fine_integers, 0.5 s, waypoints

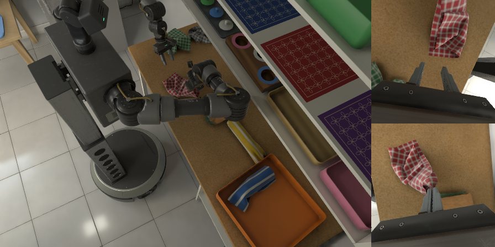R 471 -135 966, 26 31 -92, 97 -5 25, 2. L 459 107 927, 3 -37 -93, -100 -9 0, 42. Base. Camera -63 -752 2175, 27 35 -90, 82 -57 2
47142,-13482,96650,-21591,-21329,-6362,188,45896,10718,92737,21052,-19253,4111,4201,0,0,0

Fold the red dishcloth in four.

47123,-13482,96638,-21602,-21372,-6467,0,45530,8680,91543,21591,-18997,3995,3901,-2,0,-1
